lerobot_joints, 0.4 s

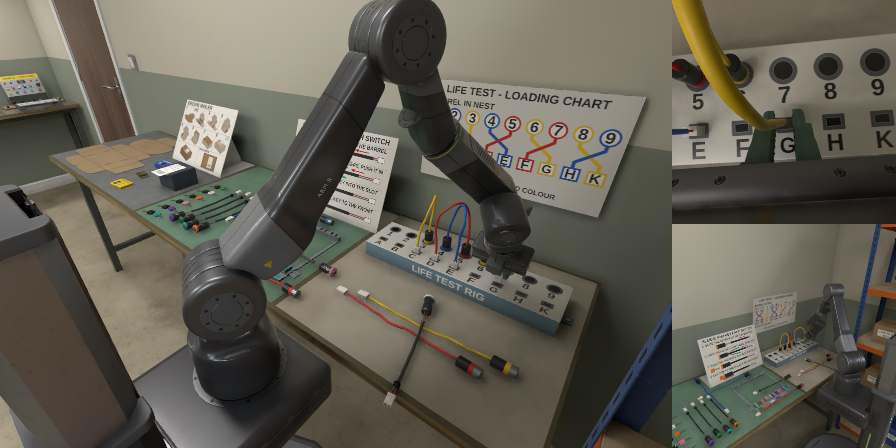R joints 28 47 83 37 27 -57, 595 -277 86, 52 3 -85, 0 -100 -3, 16. Torso joints 466. Base. Camera -144 -414 605, 65 56 -51, 65 -76 -2
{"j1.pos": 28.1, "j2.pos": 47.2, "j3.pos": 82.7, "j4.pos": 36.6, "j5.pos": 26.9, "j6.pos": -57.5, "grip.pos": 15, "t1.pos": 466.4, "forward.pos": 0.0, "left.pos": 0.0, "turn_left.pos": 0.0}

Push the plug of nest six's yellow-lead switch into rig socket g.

{"j1.pos": 28.2, "j2.pos": 48.0, "j3.pos": 82.8, "j4.pos": 37.8, "j5.pos": 26.3, "j6.pos": -59.0, "grip.pos": 0, "t1.pos": 466.4, "forward.pos": 0.0, "left.pos": 0.0, "turn_left.pos": 0.0}
